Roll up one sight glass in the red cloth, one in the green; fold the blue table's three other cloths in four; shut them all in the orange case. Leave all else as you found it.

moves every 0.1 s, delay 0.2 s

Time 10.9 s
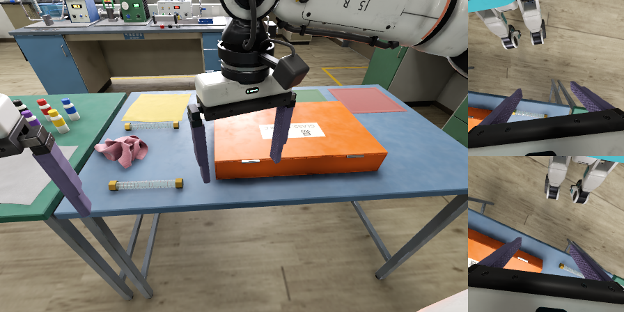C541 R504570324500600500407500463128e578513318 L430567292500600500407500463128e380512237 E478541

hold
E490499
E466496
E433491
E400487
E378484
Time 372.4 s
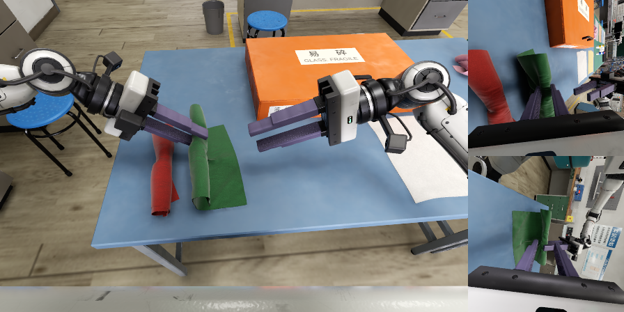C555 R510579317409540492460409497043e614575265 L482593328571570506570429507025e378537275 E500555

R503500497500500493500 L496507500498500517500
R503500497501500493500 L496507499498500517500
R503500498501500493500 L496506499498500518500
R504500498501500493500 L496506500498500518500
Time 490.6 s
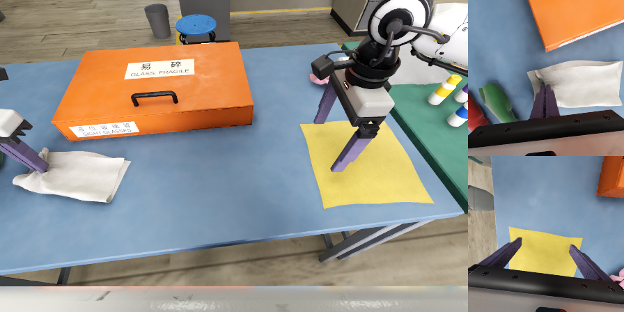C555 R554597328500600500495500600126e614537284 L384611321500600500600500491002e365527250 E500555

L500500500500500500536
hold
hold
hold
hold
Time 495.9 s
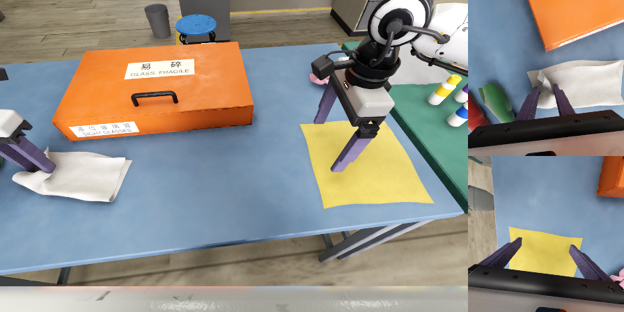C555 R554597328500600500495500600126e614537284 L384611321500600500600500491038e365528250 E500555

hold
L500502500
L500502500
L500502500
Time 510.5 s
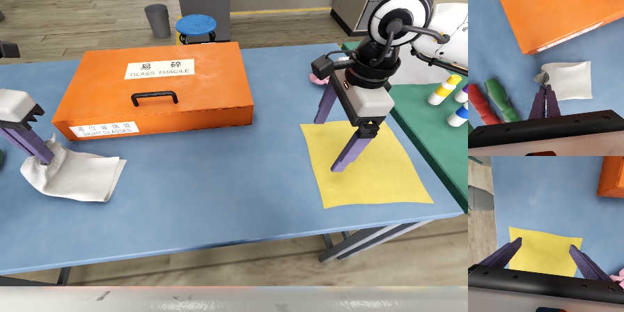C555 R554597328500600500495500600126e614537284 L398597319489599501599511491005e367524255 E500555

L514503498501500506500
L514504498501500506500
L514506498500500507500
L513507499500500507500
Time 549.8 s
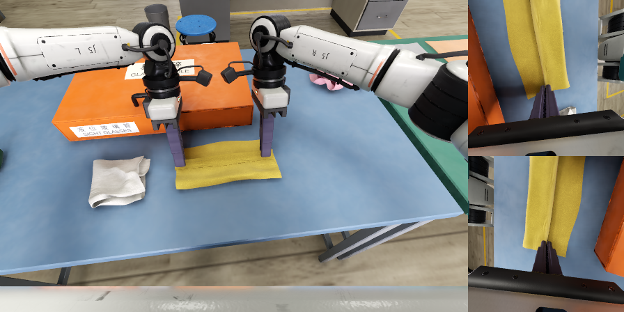C555 R520612332504594465488535593002e571545304 L467612325504594466512466407003e409532300 E500555

R500500501501500500511 L500500500501500500511
R500500500502500500500 L500500500502500500500
R500499500503500500518 L500499500502500500518
R500500500504500501500 L500499501503500500500
R500500500504500501503 L500500501504500501503
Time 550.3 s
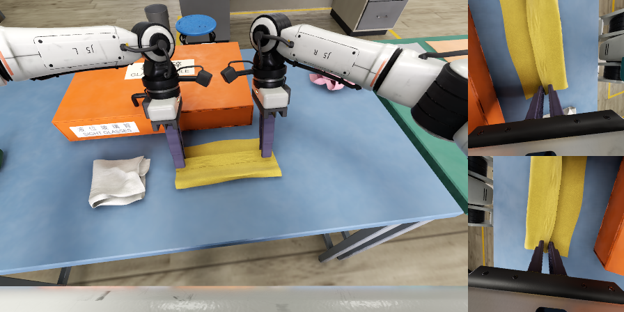C555 R520612332504594467488533594020e572544304 L467612325504595468512467406020e409532300 E500555

R500499500505500501500 L500498500505500501500
R500497500506500501503 L500497500505500500503e493491496
R500494500507500501500 L500494500506500501500
R500491499507500501495 L500492499508500501494
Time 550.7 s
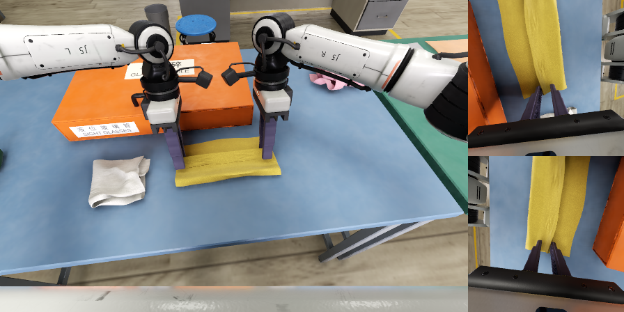C555 R520611332503597475488525596026e578543303 L467611325503597475512474404026e406529298 E500555

R500489497508500501500 L501490498509500501500
R500489496509500501490 L501489496509500501490
R501490494508500501500 L501489494508500501500
R501492492508500501500 L501492492508500501500
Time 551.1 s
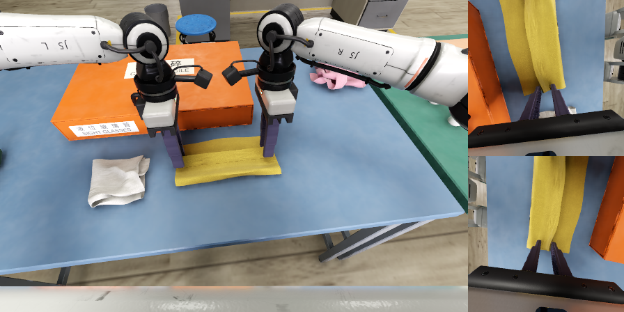C555 R520607331502599486488514598026e582541302 L468607324502599486512486402025e404525296 E500555

R501494491506500501500 L501494492507500501500
R501495491505500501500 L501495492505500501500
R501497494503500501500 L501497494503500500500
R501498496502500500500 L500499496
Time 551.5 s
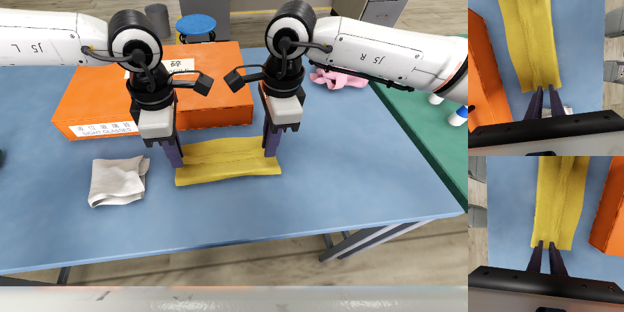C555 R521603328500600498488502599016e590539300 L468603320500600498513498401016e400520294 E500555

L500499498501500500500
hold
L500500500
hold
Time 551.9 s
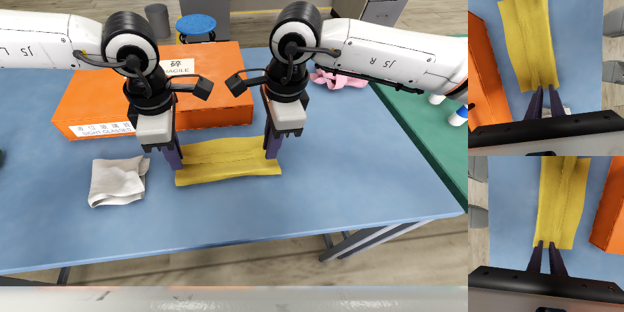C555 R521602327500600500488500599016e591539299 L468602319500600500513500401016e399520293 E500555

R499500500500500500493 L500501500499500500493
R499501499500500501500 L501502500
R498503499500500502484 L503503500500501498484
R496506498499500504500 L506505500501501496500
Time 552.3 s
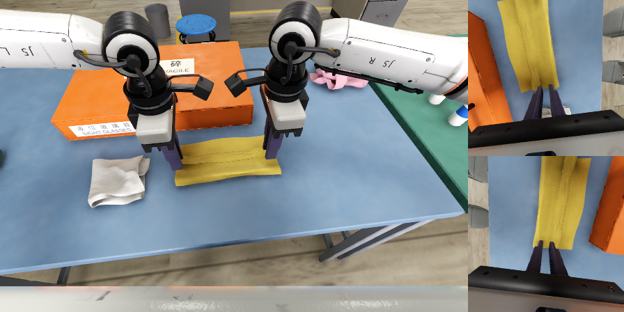C555 R521602327500600500488500599016e591539299 L468603319500600499513499401016e399520293 E500555

R494507497499500505500 L508507500501500495500
R493509496499500506500 L509509500501500495500
R493510497500500506500 L508510500501500495500
R495510498500500505500 L506511500500500495500
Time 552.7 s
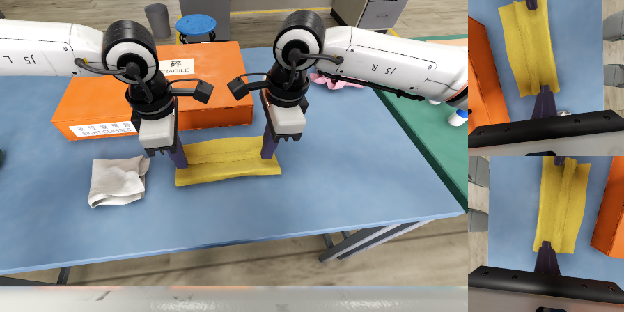C555 R519605325494600499488500599000e592541298 L471605319506600500512500401000e398522293 E500555

R496510499499500503500 L504510500
R498509501 L502508502
R499508502 L501507503
R500505504 L499506505
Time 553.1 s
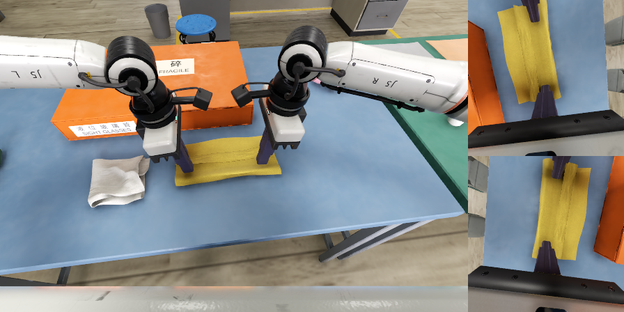C555 R517610325488599498488500599000e594545297 L473610319511599500512499401000e397525293 E500555

R500503507 L499504506
R499502509 L499502508
R498501509 L499501509
R498500510 L499500510
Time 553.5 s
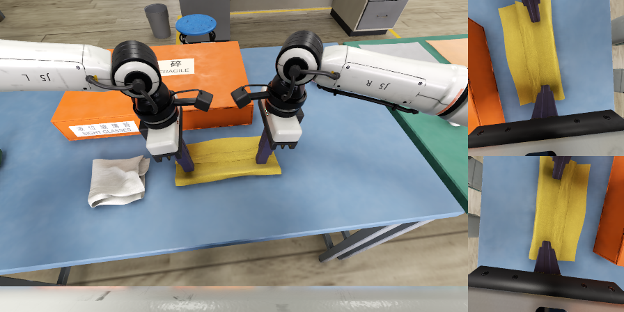C555 R517612328488599498488501599000e593546297 L473612322511599501512499401000e398527293 E500555

R499500511 L499500511
R499500511 L498500511
R498500511 L498500511
R498500512 L498500512
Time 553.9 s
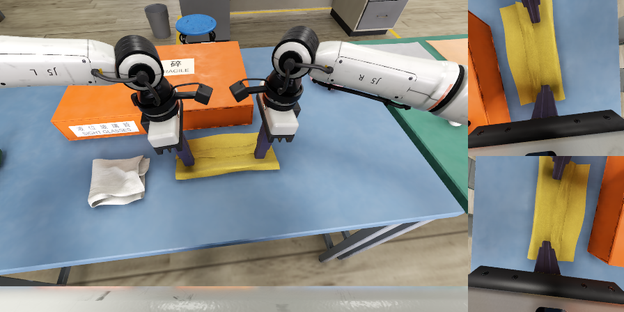C555 R516612331488599498488501599000e591546298 L473612326511599500512499401000e399527294 E500555

R499500512 L499500512
R499500512 L499500512
R498499512 L499499512e502497501
R498498512 L499498512e502497501
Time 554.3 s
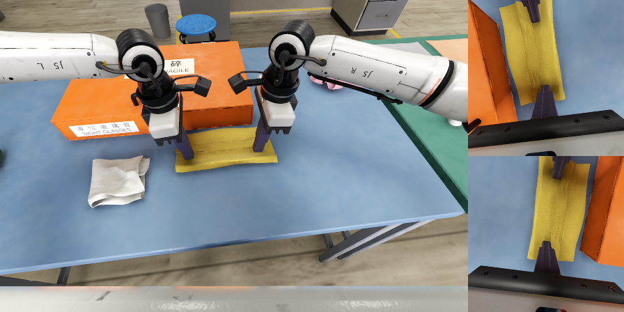C555 R515612337488599498488501599000e588545299 L472612331511599500512499401000e400528295 E500555

R499496510 L499496511e502497501
R499492508 L499493509
R499489507 L499489507
R500488505 L500487505
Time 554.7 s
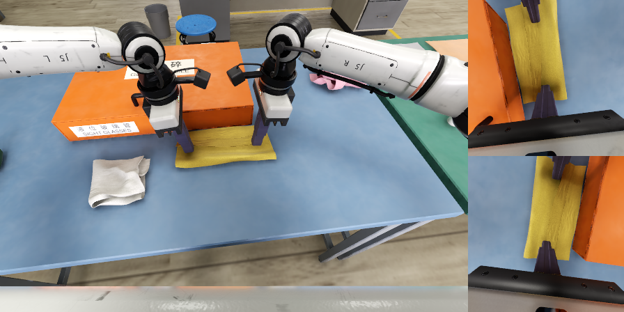C555 R515611341488599498488501599000e585545300 L471611336511599500512499401000e402528296 E500555

R500488504 L500488504
R499491503 L500491503
R499495501 L499494502
R500497500
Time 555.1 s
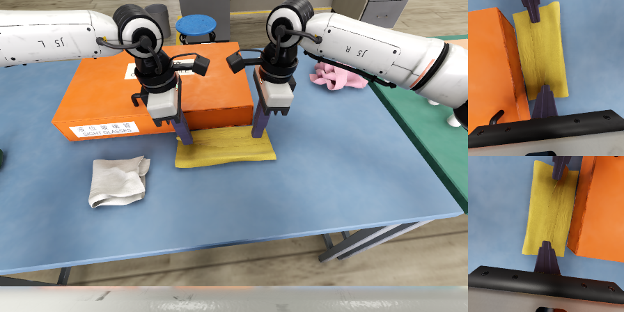C555 R515606344488599498488500599000e584542301 L471606338511599501512499401000e403526296 E500555

hold
hold
hold
hold
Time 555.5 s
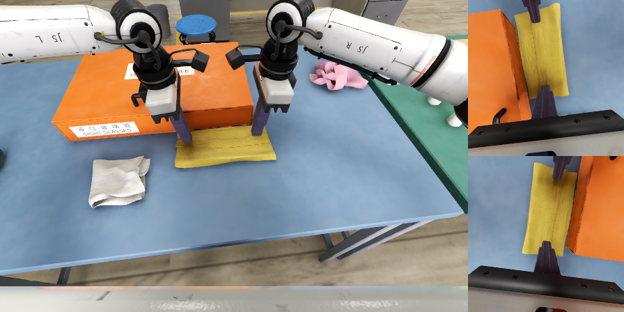C555 R514605344488599498488501599000e584542301 L471605338511599501512499401000e403525296 E500555

L498501497
L496502495
L493502493500500502500
L491503490500499503500
L491504490
L492505492500500502500
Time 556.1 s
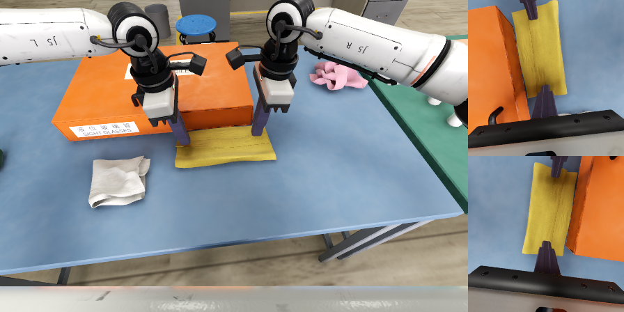C555 R515605344488599498488501599000e584542301 L470606337510599501512499401000e401525295 E500555

L495507495
L498508498
L499509499
L499508500
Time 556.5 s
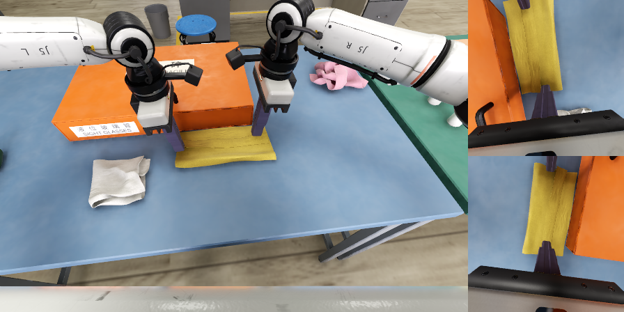C555 R515605344488599498488501599000e584542301 L466608333507600501512500401000e399525294 E500555

L500506501
L500505502
L499503504
L499500505
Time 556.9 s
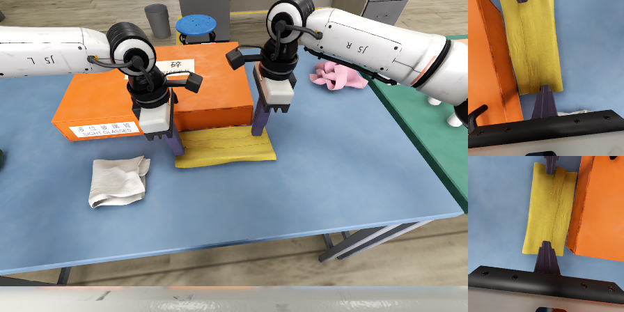C555 R515605344488599498488501599000e584542301 L466611333507600501513500401000e399527294 E500555

L500498505
L500497505
L499496505
L499496505
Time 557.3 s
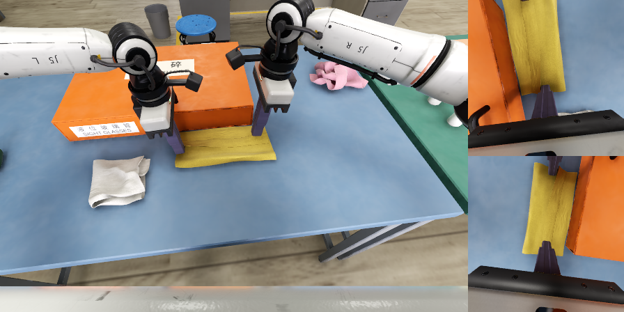C555 R515605344488599498488500599000e584542301 L466611335507600501513500401000e400527294 E500555

L500496506
L500497507
L499497507
L499497506
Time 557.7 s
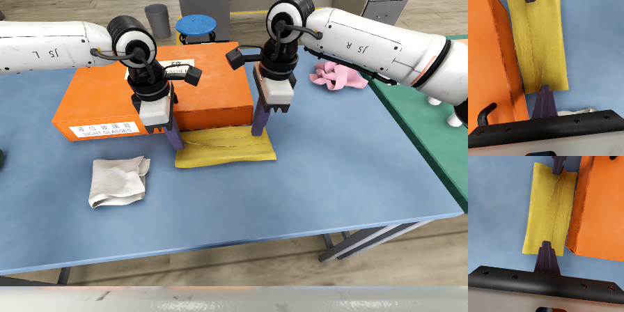C555 R515605344488599498488500599000e584542301 L465610337507600501512500401000e400527295 E500555

L499498507
L499499507
L499499507
L499500507
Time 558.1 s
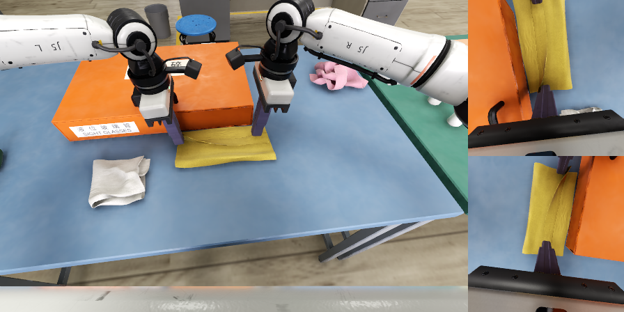C555 R515605344488599498488500599000e584542301 L465609340507600501512500401000e401526295 E500555

L499501507
L499502507
L499501506
L500501504
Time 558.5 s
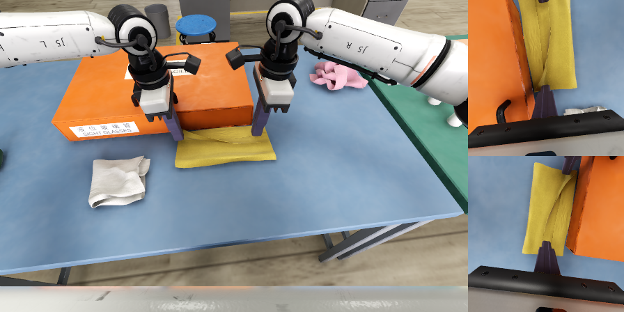C555 R515605344488599498488500599000e584542301 L465609343507600501512500401000e403527296 E500555

L500500502
hold
hold
R500501498
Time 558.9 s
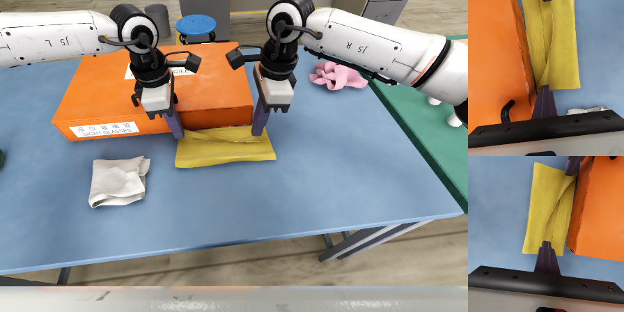C555 R515605344488599498488501599000e584542301 L464609345507600501512500401000e404527297 E500555

R500502494
R500504490
R499504487501500500500
R500505488
R500507492
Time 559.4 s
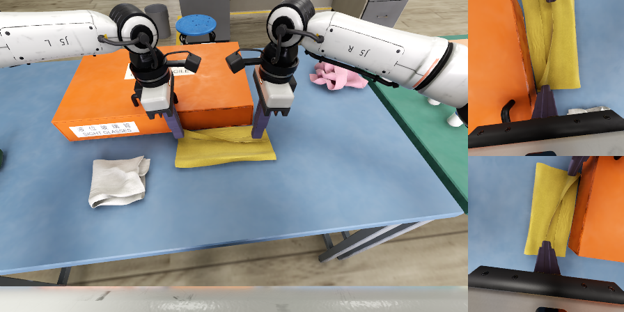C555 R514606341488599498488500599000e585542301 L464609345507600501512500401000e403527297 E500555

R499508496
R499508498
R499508499
R499508500
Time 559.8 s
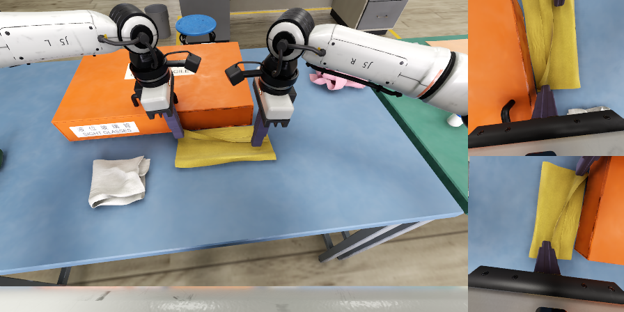C555 R514608338488599499488499599000e587544300 L464609345507600501512500401000e403527297 E500555

R499506502
R499503504
R499501505
R499499505
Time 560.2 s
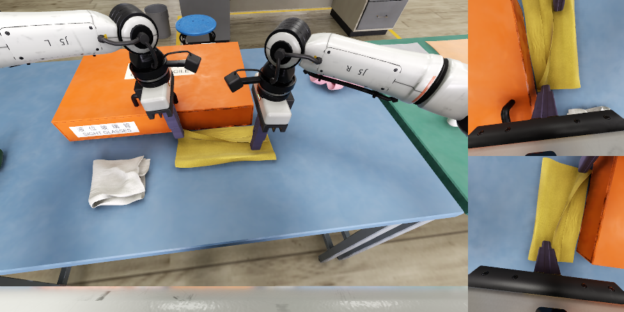C555 R514612338488599499488500599000e586545300 L464609345507600501512500401000e403527297 E500555

R500498506
R500497506
R499496506
R499496506
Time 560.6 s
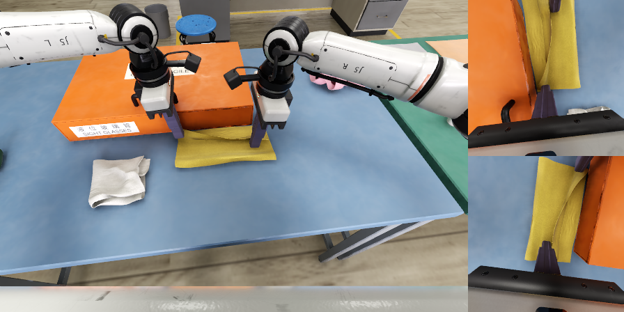C555 R514611340488599499488500599000e585545300 L464609345507600501512500401000e403527297 E500555

R499496506
R499496507
R499497507
R499498507
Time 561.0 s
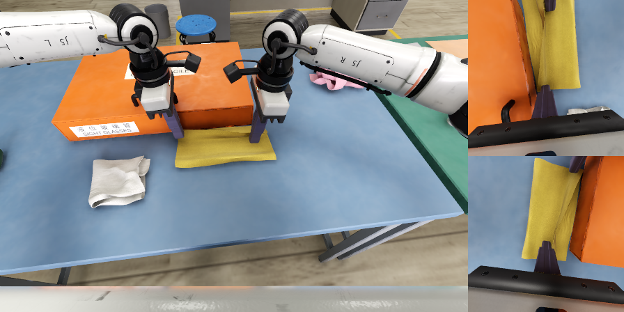C555 R513610342488599499488500599000e584544301 L464609345507600501512500401000e403527297 E500555

R499499507
R499499507
R499500508
R500501508
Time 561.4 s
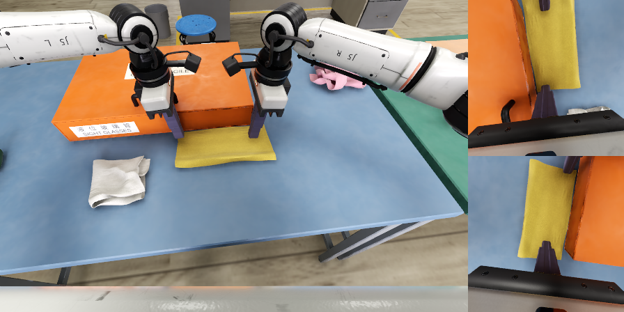C555 R513609346488599499488500599000e581543302 L464609345507600501512500401000e403527297 E500555

R499502507
R499502507
R499502506
R500501504
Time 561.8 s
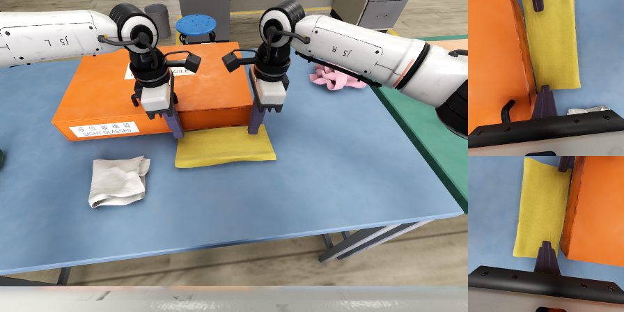C555 R512609349488599499488500599000e578543303 L464609345507600501512500401000e403527297 E500555

hold
hold
hold
R501498500 L500498499
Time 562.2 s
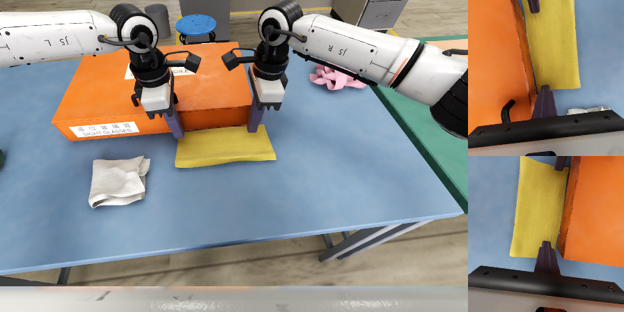C555 R512610351488599499488500599000e578543303 L464609345507600501512500401000e403527297 E500555

R503494500500500501510 L500495498500500500510
R505489499500500501507 L500490497500500500507
R508484498500500500509 L501486496500500500509
R511480498 L502483495
R514477498500500501506 L503481494501501500511e499487498
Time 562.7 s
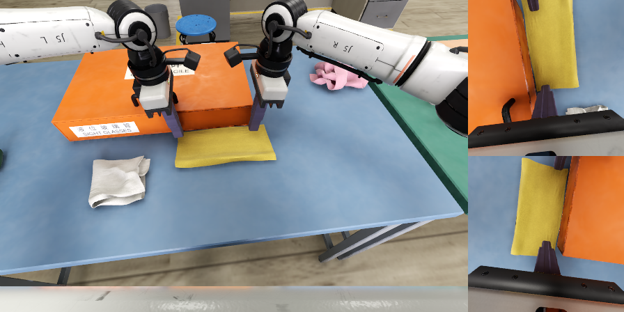C555 R514607350487599499488499599000e579542303 L464607344507600501512500401000e403526296 E500555

R520476498499500503500 L506480495503502501500
R525476499499500504511 L510480495505502501511
R531476501499500505500 L514480496508503501500
R536476502499500506504 L516481497510504501515
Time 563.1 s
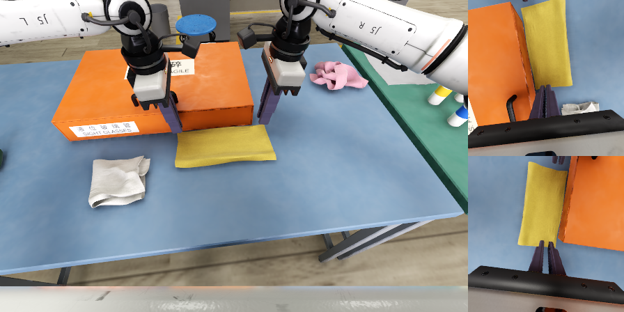C555 R520597350486599499488499599011e586538301 L466599342507600503511503401004e402521295 E500555

R540475502499500507500 L518481497510505501500
R540475502499500508503 L519482497511505500500
R539477501499500508500 L518483498511505500500
R538478500501501508500 L518484499511505500504
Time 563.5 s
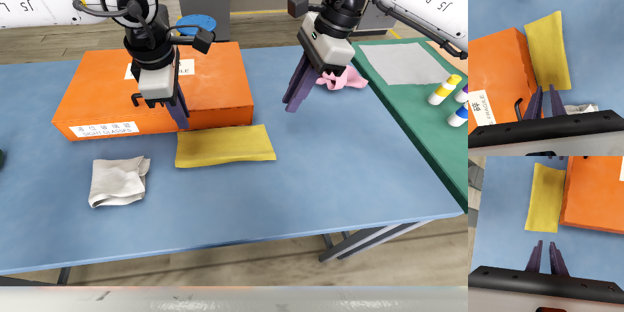C555 R535587350477597498488499599019e599536295 L472590341506598516505516401019e403516294 E500555

R535480499504502508500 L519487501511506499500
R532483497506502509505 L519490503511507498500
R529487496509503510500 L518494506512507497500
R528489494511504511500 L519497508512508495500
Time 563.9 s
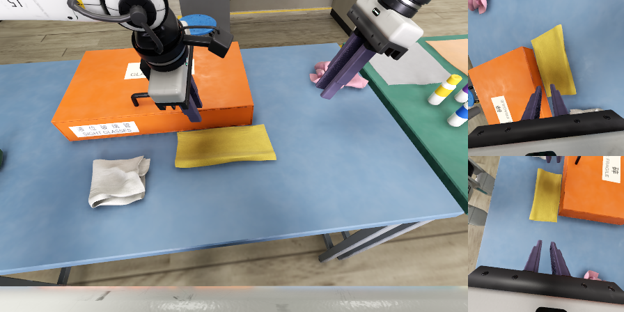C555 R552577350464593501490495599022e611535287 L481583340508594533498533406023e404512294 E500555

R527489493512505511500 L519499508512508495500
R526488493512505511505 L518498509512508495504
R526488494512504511500 L519498508512508495500e497504500
R526488494512504511500 L519498508512508495505
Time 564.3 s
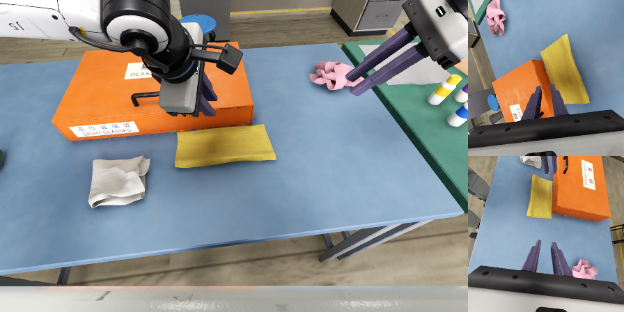C555 R564571348451585518497478598027e625537270 L489582343518586548490550414023e404513294 E500555

R526488493512505511500 L519497508512509495500
R526488493512505511500 L518498507511508495500
R524489494511504510500 L516498506510507495500
R520491495509503508503 L515498505509506496500
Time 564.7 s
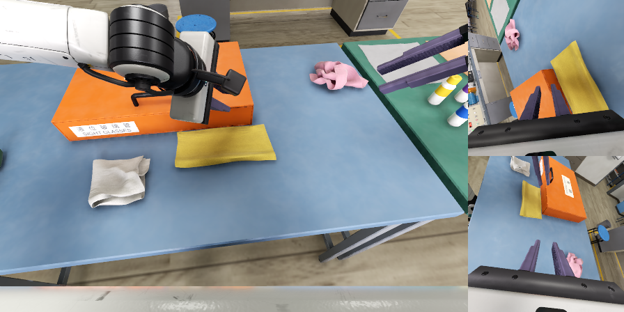C555 R575566345440571536509461592032e635537250 L497580347531574559484565426028e403516295 E500555

R514493496507502506500 L510499504507504497500
R509496497504502504500 L506499502504503498500
R505499499
L501499501501500500500
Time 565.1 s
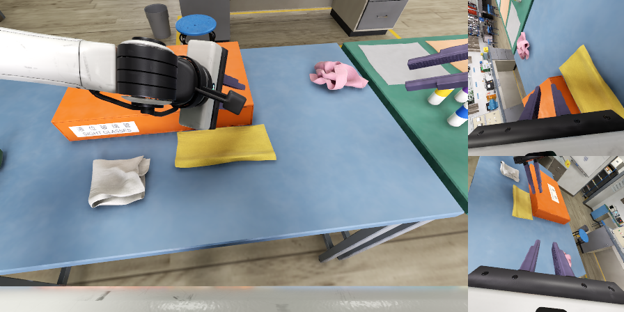C555 R585561342434556550520449584035e638532234 L504580349541564565482576438028e403521296 E500555

hold
L500500500
hold
hold
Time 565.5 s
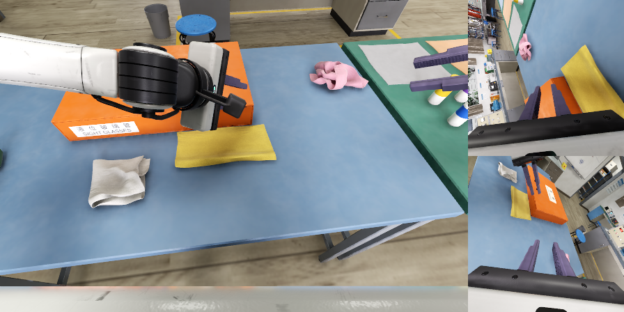C555 R585561342433555550521449584035e638532234 L504579349542563566481577439028e403521296 E500555

hold
B501500504
B503500515
B505500531
R498500501 B508500546
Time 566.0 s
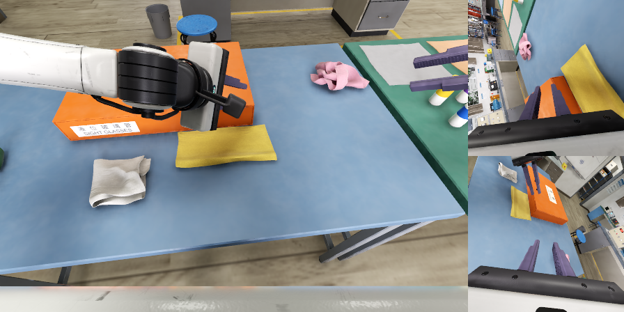C555 R585561342433555550521449584035e638532234 L504579349542563566481577439028e403521296 E500555

R498500501 L498500500 B511501558
B512501565
R499500501 B512501569
L500500500 B512501568
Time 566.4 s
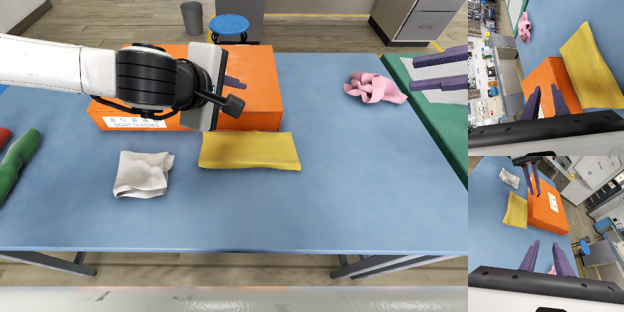C555 R585561342433555550521449584035e638532230 L504579349542563566482577439028e405521297 E500555

R500500500501500500500 B512500562
B510500553
R501500499 B507500540
B504501525
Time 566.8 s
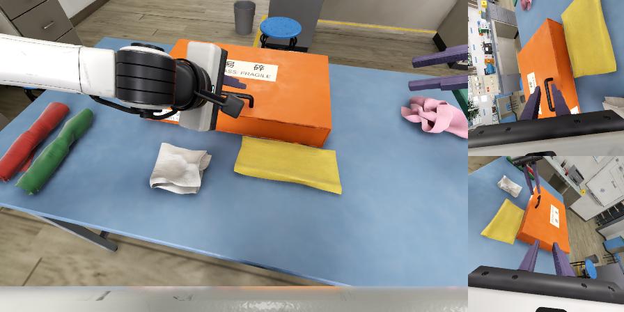C555 R585561343433555550520449583035e638532231 L504579349542563566482577439028e404521297 E500555

R501499499 L501500499 B502500510
R502500499 L502500500
hold
hold
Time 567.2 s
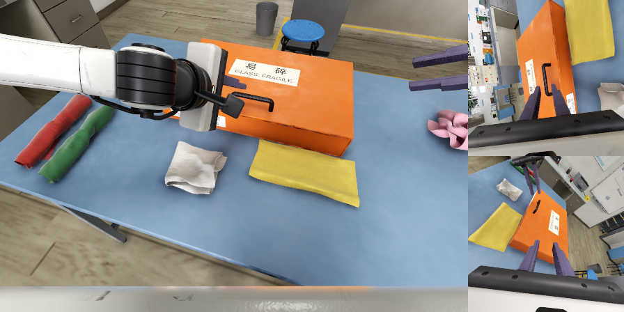C555 R585561342433555550521449583035e638532234 L504580349542563566482577439028e403521295 E500555

hold
hold
hold
R501500501501500501500 L500501501
R501500503502501503500 L501501501
